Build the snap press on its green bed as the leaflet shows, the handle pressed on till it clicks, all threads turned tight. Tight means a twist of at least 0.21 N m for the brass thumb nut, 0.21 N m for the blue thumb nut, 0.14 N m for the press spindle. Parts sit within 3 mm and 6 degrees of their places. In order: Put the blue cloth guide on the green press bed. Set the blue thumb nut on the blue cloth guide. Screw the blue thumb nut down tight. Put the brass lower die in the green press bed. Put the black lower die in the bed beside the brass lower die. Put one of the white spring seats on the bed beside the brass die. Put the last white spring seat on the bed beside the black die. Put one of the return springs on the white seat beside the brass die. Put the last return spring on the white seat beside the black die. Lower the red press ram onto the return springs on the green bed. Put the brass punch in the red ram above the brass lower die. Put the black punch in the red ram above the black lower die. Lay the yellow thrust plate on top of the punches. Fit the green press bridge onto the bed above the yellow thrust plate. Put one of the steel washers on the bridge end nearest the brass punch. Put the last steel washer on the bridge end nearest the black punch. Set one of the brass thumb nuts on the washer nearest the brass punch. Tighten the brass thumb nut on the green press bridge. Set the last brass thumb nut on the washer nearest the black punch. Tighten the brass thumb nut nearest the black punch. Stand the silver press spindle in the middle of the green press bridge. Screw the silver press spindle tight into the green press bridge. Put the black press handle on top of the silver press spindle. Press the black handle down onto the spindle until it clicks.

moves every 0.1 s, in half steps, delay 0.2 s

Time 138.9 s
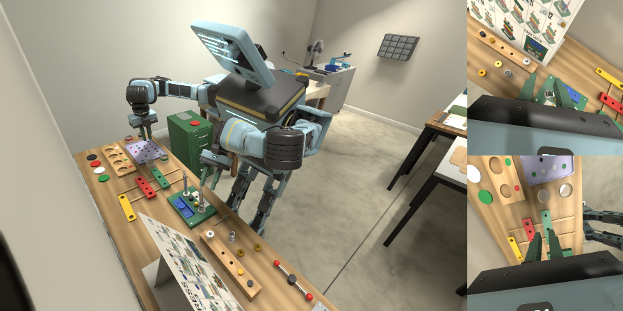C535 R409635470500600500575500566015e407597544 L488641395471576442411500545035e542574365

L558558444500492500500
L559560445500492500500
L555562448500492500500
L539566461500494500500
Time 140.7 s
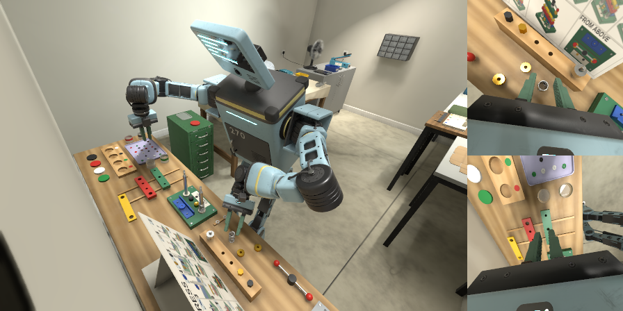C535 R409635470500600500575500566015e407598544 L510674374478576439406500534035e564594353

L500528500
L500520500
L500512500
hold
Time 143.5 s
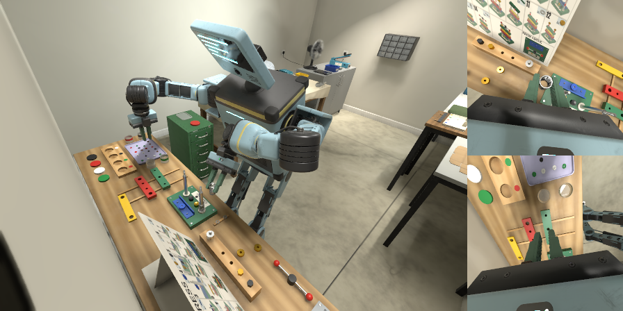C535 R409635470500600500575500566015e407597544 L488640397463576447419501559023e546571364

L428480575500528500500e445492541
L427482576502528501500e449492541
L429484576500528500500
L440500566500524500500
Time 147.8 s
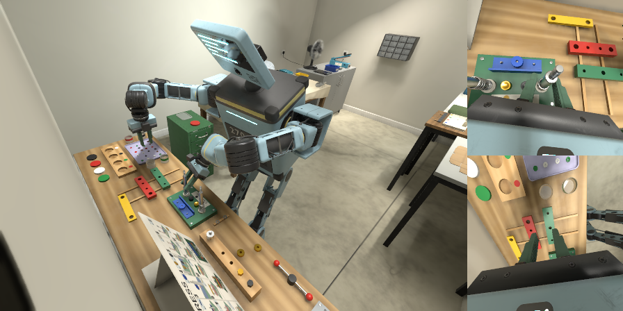C535 R409640465500600500575499566036e406599541 L457667429444576468450500587032e515592383

R497572431 L503396495500496500497
R496572433 L514404478500490500500
R496572436 L528418456500484500500
R498574451e502528456 L544454433500476500500
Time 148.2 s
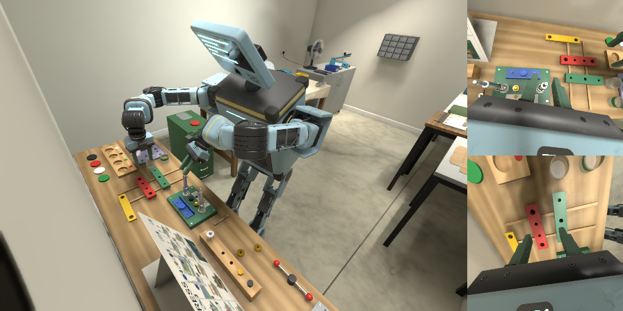C535 R408655449501600501575499566054e404605527 L458644427445576467448500586029e519577381

R500572471e504524476 L553488415500468500500e553484463
R499554487 L556514410500464500500e549496461
R499530494 L558524411500464500500
R500518500 L561534411500466500500
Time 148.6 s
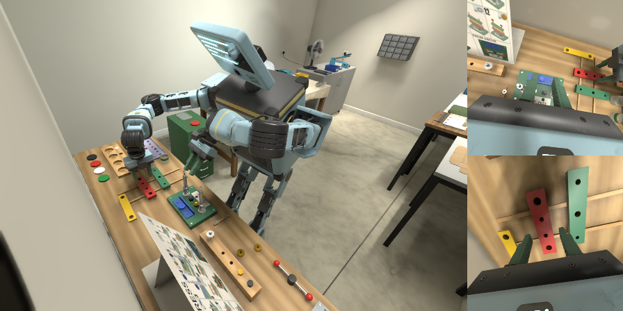C535 R407671440500600501576499566054e405612517 L468636412452576456432500573029e530570374

R502508501 L559532409500466500500
R500502500 L559530412500466500500
L558530414500466500500
L558532414500466500500
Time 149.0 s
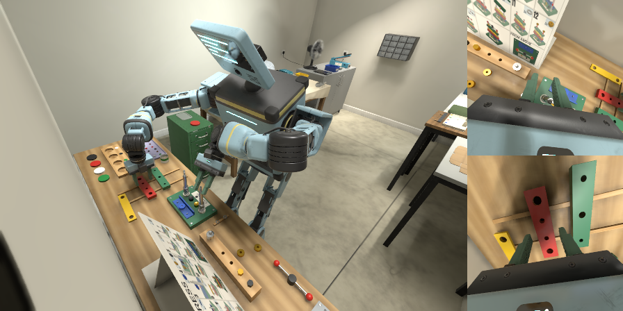C535 R407675440500600500576500566054e406614516 L481643392466577446415499553029e542573365

L559532412500466500500e556520477
L559530412498466499500e557516478
L560530415500466500500e557516482
L560530415500466500500e559520483
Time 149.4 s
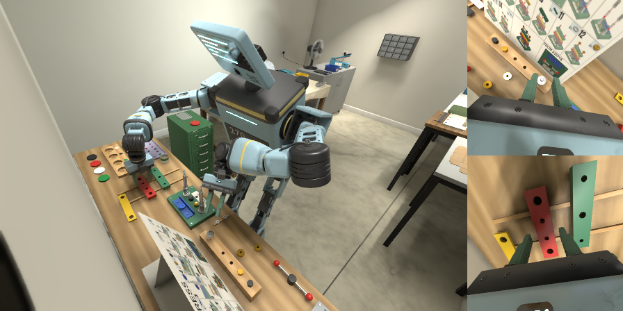C535 R407675440500600500576500566054e406614516 L494650372481577439404499529029e555578358

L558530414500466500500
L560532415501466498500
L558530418500468500500
L552534427500470500500
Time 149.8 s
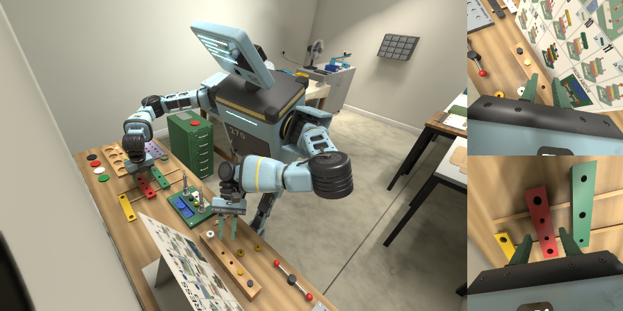C535 R407675440500600500576500566054e406614516 L507657353498577436400500503029e569583354

L545536438500474500500
L526534464498486499500
L507528490
L499516502500500500500
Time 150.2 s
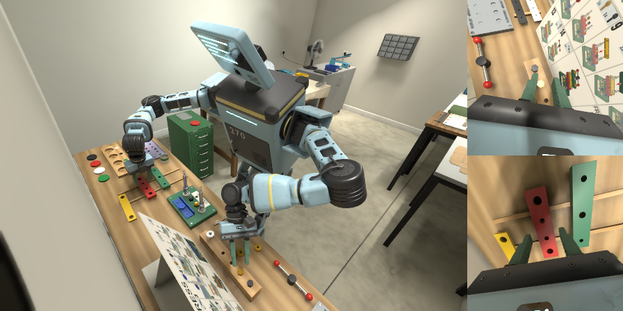C535 R407675440500600500576500566054e406614516 L518665338511577437402500482029e578588352

hold
L500500500
hold
R500504500
R500516500
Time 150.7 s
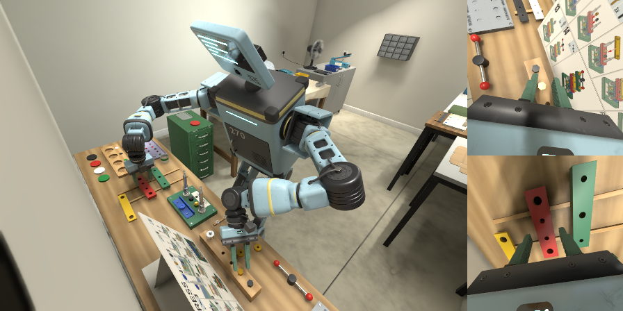C535 R407675440500600500576500566054e406614516 L518668338512577437402500482029e578590352

R501528498497502501500
R501534498
R500534500500500500500
R500528500
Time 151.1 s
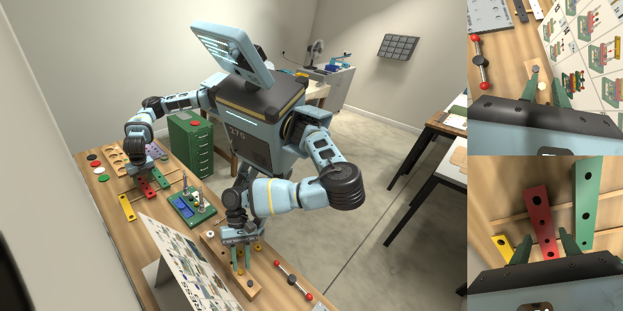C535 R407679440500600499576500565054e406616516 L518668338512577437402500482029e578590352

R500520500
hold
R501502498
R501500498500500500478
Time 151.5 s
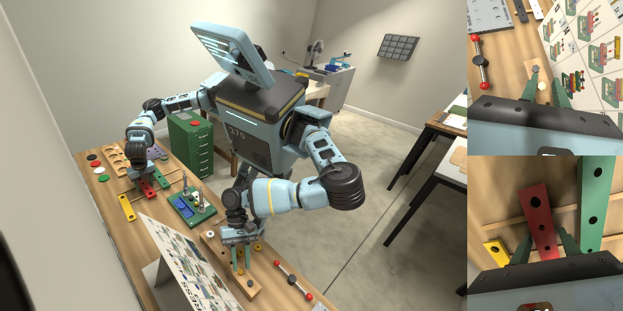C535 R407684440500600500576500565054e407618516 L518668338512577437402500482029e578590352

hold
hold
hold
hold
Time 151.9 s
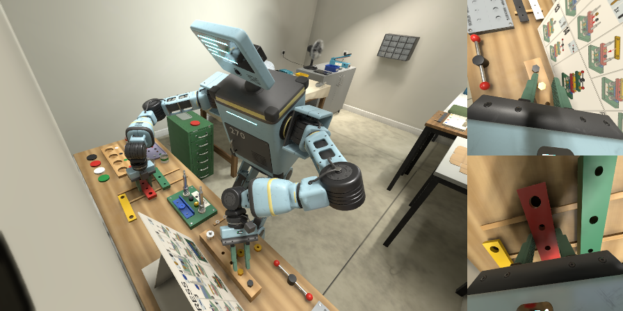C535 R407684439500600500576500565040e407618515 L518668338512577437402500482029e578590352

hold
R500474500500500500490
R503446499
R513418494
R529406488e492460490
R547410478 Le497494501
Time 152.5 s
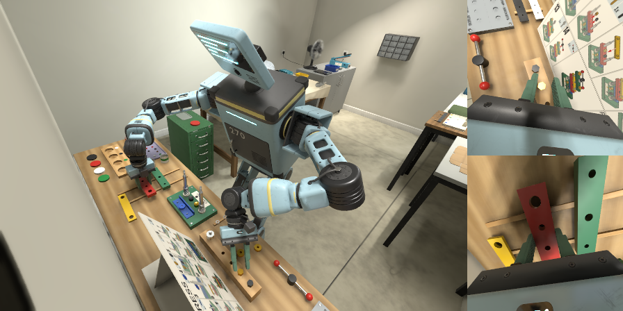C535 R407679439500600500576500565039e406616516 L518668338512577437402500482029e578590352

R563424472500500500500
R577438466
R585450465
R588454464
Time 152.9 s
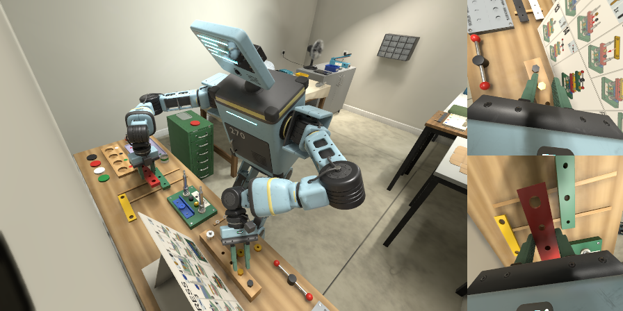C535 R417660435500600499576501565039e405609511 L518668338512577437402500482029e577589352

R588454464
R589454462e519478431
R588456464e522474429
R582460465e526478434
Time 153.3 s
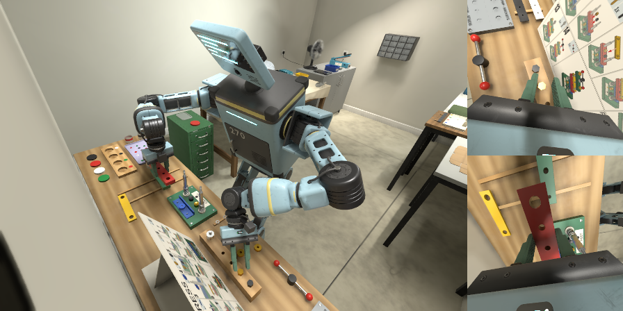C535 R437650428500600500576500565039e408606498 L518668338512577437402500482029e577589352

R572466470e525472443
R546486480e515472467
R520512491e505488489
R504514498e500498500
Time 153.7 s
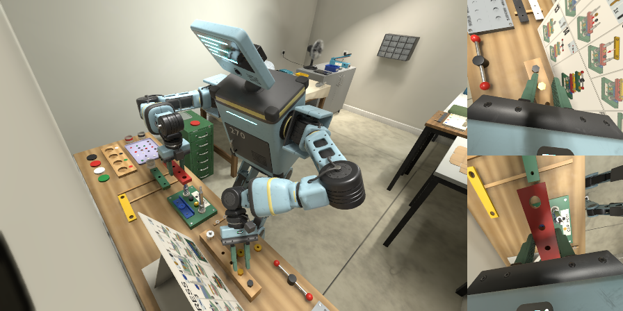C535 R455641420500600500576500565039e413600483 L518668338512577437402500482029e577589352

R500506500e499500502
hold
R500498500
hold
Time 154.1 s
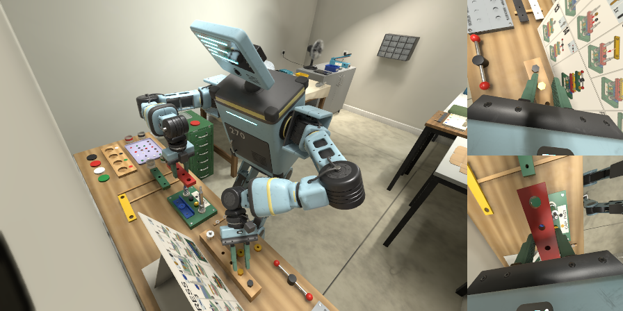C535 R457643419500600500576500565039e414599481 L518668338512577437402500482029e577590352

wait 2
R519498496
R540500493499500502500
R551506491
R550514489499500502500
